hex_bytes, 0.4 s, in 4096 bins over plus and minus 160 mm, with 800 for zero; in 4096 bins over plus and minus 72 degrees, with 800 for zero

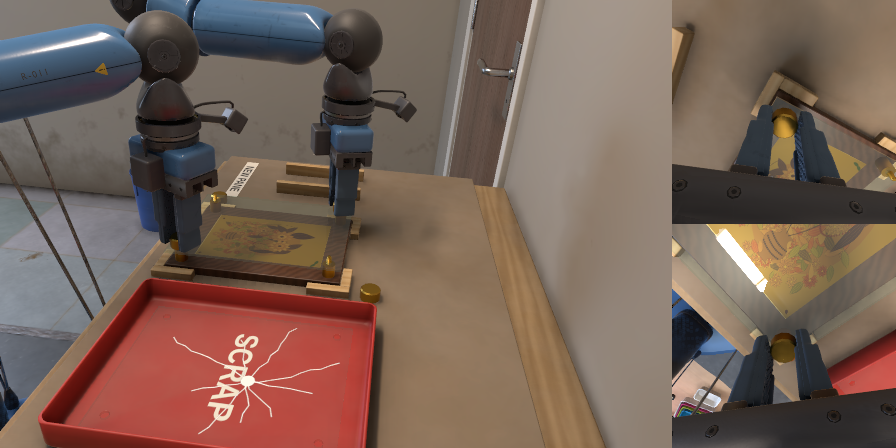R -176 337 577, 0 100 0, 83 0 -56, 24. L 26 336 692, 0 100 0, 23 0 -97, 24. Base. Camera 401, 3 47 88, 100 -5 0

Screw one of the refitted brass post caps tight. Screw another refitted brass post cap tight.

8018007FF8008008AE9658008008008008008BC971800800800
